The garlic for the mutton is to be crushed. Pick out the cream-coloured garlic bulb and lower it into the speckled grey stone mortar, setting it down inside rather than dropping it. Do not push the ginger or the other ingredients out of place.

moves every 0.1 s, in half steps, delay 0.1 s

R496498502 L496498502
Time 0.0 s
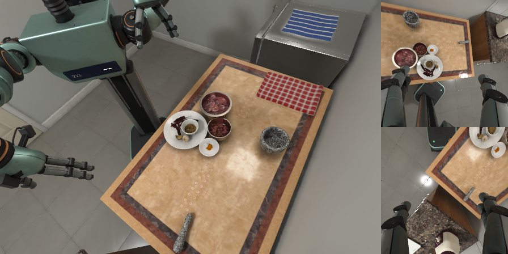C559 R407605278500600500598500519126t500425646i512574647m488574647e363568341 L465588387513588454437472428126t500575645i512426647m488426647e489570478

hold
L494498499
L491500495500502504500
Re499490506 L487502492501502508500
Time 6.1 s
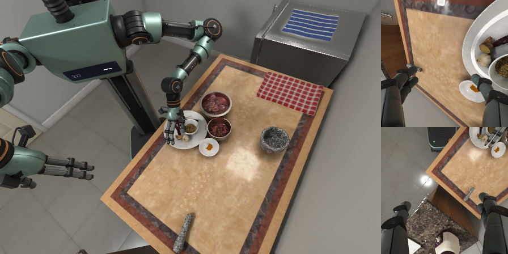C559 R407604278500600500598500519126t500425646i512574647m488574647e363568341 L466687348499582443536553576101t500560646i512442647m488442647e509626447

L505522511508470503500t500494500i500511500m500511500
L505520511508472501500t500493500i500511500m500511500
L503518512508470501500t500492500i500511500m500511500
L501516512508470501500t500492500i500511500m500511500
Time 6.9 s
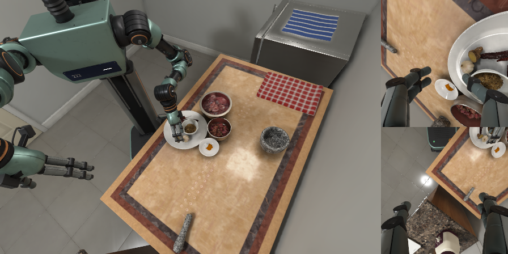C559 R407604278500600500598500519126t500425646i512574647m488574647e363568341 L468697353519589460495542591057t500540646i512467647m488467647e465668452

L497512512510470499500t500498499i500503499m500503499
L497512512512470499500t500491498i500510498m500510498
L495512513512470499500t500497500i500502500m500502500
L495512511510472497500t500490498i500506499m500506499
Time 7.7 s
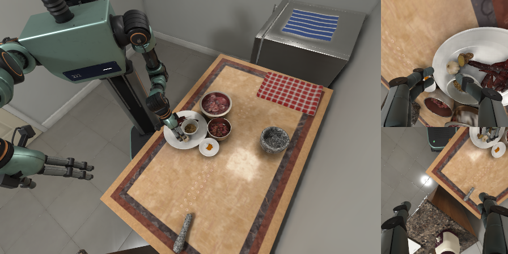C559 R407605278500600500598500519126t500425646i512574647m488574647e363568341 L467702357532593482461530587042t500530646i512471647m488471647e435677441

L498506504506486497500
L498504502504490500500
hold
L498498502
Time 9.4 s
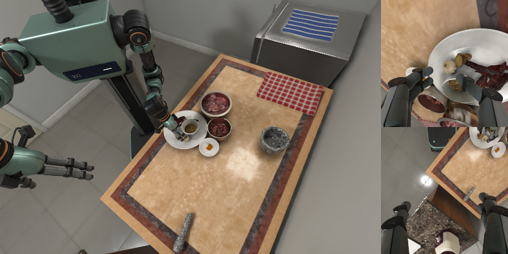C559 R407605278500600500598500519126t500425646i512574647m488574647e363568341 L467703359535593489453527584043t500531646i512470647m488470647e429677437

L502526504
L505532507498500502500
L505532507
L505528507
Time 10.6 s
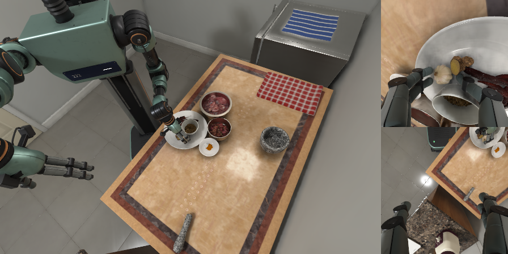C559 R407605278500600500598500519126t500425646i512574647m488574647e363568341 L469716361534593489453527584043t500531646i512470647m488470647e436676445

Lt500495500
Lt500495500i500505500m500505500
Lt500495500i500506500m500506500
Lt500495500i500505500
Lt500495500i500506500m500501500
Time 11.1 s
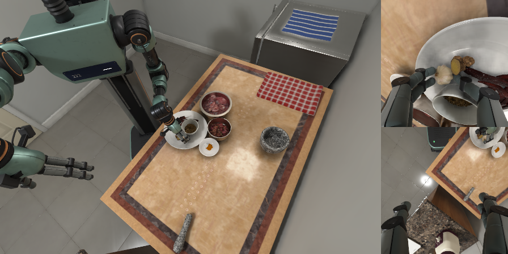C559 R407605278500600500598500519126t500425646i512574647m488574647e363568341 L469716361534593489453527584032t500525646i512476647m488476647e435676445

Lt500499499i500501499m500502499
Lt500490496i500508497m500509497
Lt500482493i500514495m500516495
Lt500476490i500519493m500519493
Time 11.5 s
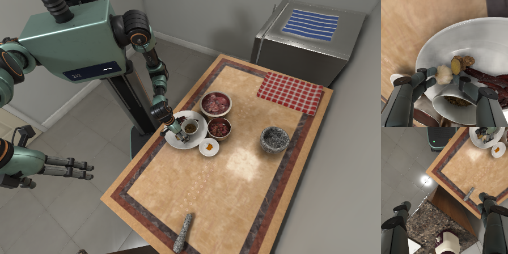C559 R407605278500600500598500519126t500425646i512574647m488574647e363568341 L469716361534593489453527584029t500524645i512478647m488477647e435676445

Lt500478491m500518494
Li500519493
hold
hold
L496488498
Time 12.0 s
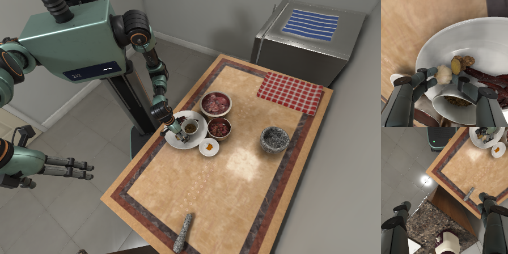C559 R407605278500600500598500519126t500425646i512574647m488574647e363568341 L469716361534593489453527584025t500521644i512479646m488479646e435676445

L493474495
L493460491
L497452490500504500500
L510442487500514500500
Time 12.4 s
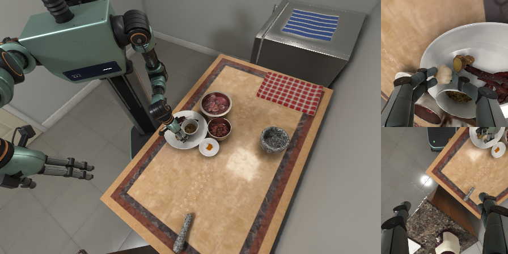C559 R407605278500600500598500519126t500425646i512574647m488574647e363568341 L468712360534593489453527584025t500521644i512479646m488479646e434676442

L527440487500526500500
L548438484502532500500
L562442482506534497500
L572444481509532495500
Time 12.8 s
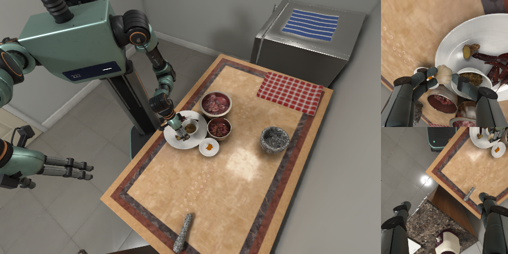C559 R407604278500600500598500519126t500425646i512574647m488574647e363568341 L474699356532593483467527591025t500521644i512479646m488479646e452676439

L576448483513530494500
L585454484515528494500
L595460483517528494500
L603468484517528494500
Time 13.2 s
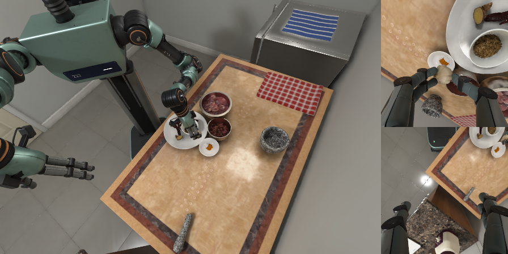C559 R407605278500600500598500519126t500425646i512574647m488574647e363568341 L491689352532593485490519598025t500521644i512479646m488480646e487660435

L603476486516526496500
L605484489514526498500
L604490492514524498500
L604492493512524499500
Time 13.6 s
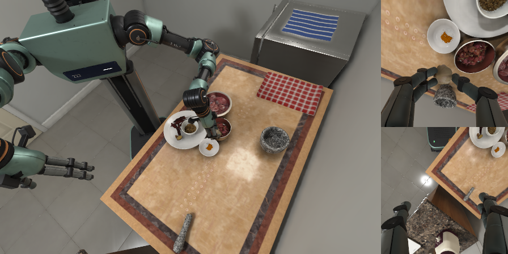C559 R407604278500600500598500519126t500425646i512574647m488574647e363568341 L513684349532594490510507599025t500521644i512479646m488480646e506638433

L604494495510526499500
R495500505 L607496499508526499500
L609498503506526499500
L607500505506526499500
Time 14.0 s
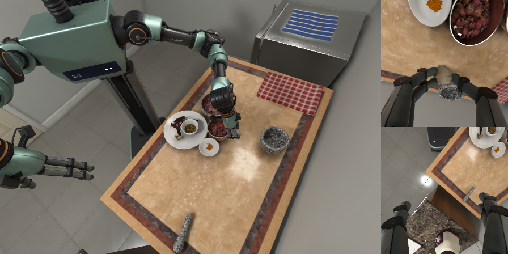C559 R407604278500600500598500519126t500425646i512574647m488574647e363568341 L536684347531595492528499596025t500521644i512479646m488480646e511629431

L603502506506526499500
L599504504504526498500
L597504504502526498500
L585506506500524498500
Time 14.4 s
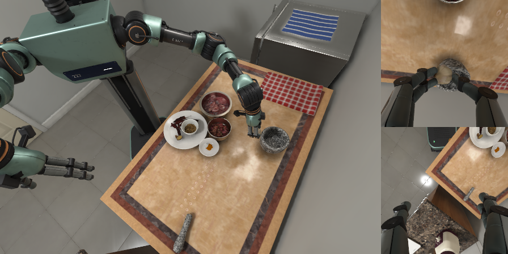C559 R407605278500600500598500519126t500425646i512574647m488574647e363568341 L560684348529595490546495589025t500521644i512479646m488480646e511629427

L567506504500520498500
L549506504500516496500
L535506504500512496500
L519502504500508498500
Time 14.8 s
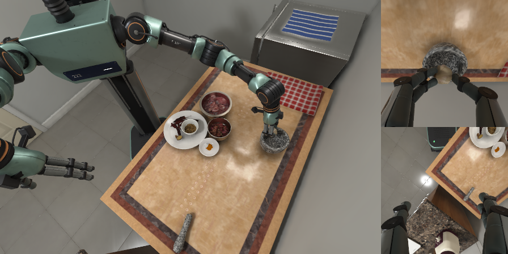C559 R407605278500600500598500519126t500425646i512574647m488574647e363568341 L576686348527595486559495581025t500521644i512479646m488480646e510632419

hold
hold
hold
hold
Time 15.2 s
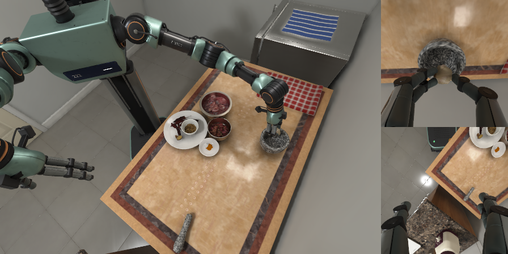C559 R407605278500600500598500519126t500425646i512574647m488574647e363568341 L578687348527595485562495579025t500521644i512479646m488480646e509632417

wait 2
L496496502
hold
L496494502
hold
L496496502i500520492
L498502502
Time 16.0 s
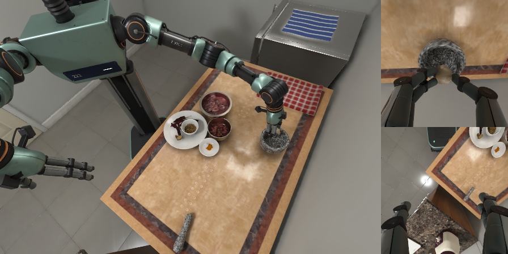C559 R407605278500600500598500519126t500425646i512574647m488574647e363568341 L578687348527595485562495579025t500521644i512479646m488480646e509632418

L504514498
L509526493
L511538489500498500500
L509546489
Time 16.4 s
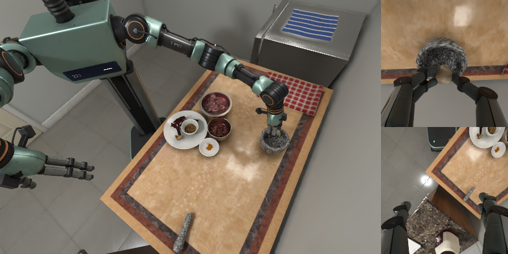C559 R407604278500600500598500519126t500425646i512574647m488574647e363568341 L580690347527595485562495579025t500521644i512479646m488480646e508634414

L507546493
L506538497
L504530500
L502524500
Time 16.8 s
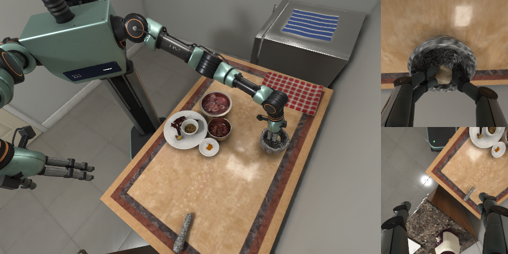C559 R407605278500600500598500519126t500425646i512574647m488574647e363568341 L582700345527595485561495579025t500521644i512479646m488480646e505636406

L500516500
L498510500t500486496i500513496m500511497
Lt500497499i500503499m500503499
L496498502t500501500i500499500m500499500
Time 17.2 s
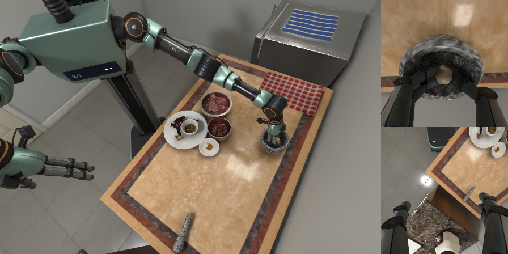C559 R407605278500600500598500519126t500425646i512574647m488574647e363568341 L583705345527595485561495579025t500521644i512479646m488480646e504636402

Lt500502500i500498500m500497500
Lt500502500i500498500m500497500
Li500498500
hold
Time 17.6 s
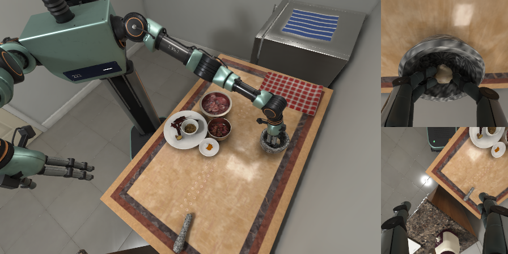C559 R407604278500600500598500519126t500425646i512574647m488574647e363568341 L583705345527595485561495579030t500524645i512477647m488477646e504636401

hold
hold
hold
hold
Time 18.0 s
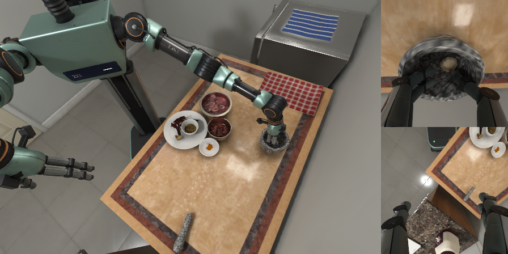C559 R407604278500600500598500519126t500425646i512574647m488574647e363568341 L583705345527595485561495579032t500525645i512476647m488476646e504636401

L495480505t500502500i500496500m500498500
L491462505t500503500i500494499m500496500
L485440508t500512500i500487499m500487500
L477424509t500518500i500482500m500481500
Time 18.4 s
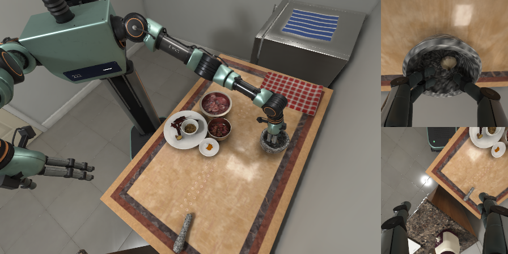C559 R407605278500600500598500519126t500425646i512574647m488574647e363568341 L582700345527595485561495579038t500527645i512472646m488473646e506636407

L464414506t500516500i500486500
L454410502
L447420498i500497500
L449436494
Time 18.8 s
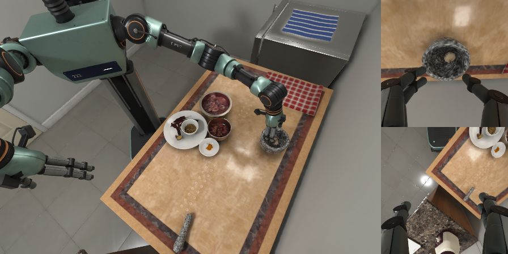C559 R407604278500600500598500519126t500425646i512574647m488574647e363568341 L575683345528595485561494579071t500544645i512457646m488456646e510631419

L457454493
L469468496
L482482500
hold
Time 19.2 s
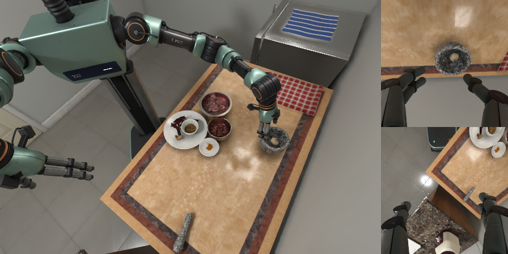C559 R407605278500600500598500519126t500425646i512574647m488574647e363568341 L567675344528595485561495579072t500545645i512456646m488456646e511628422

hold
L498496502
hold
hold
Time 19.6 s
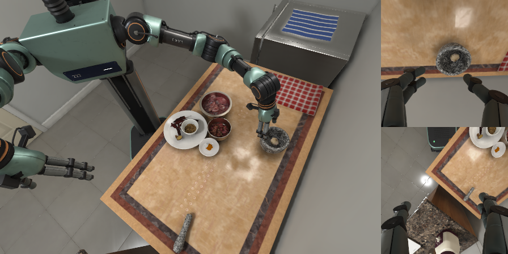C559 R407605278500600500598500519126t500425646i512574647m488574647e363568341 L567674344527595485561495579072t500545645i512456646m488456646e511628422

hold
hold
hold
hold
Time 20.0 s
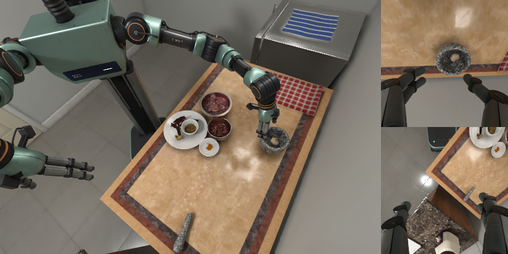C559 R407605278500600500598500519126t500425646i512574647m488574647e363568341 L567674344527595485561495579072t500545645i512456646m488456646e511628422

hold
hold
hold
hold
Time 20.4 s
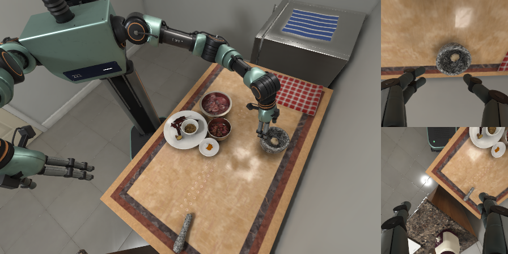C559 R407605278500600500598500519126t500425646i512574647m488574647e363568341 L567674344527595485561495579072t500545645i512456646m488456646e511628422

done
